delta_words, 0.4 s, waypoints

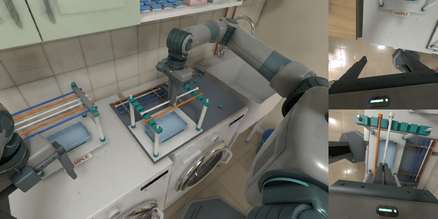R 69 507 580, 0 100 0, -60 0 80, 7. L -253 472 162, 0 100 0, 58 0 82, 128. Base. Camera 736, 5 70 71, 100 -7 0

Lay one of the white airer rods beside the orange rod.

R down 10 close 2 L away 1 tipaway 0 B500500500
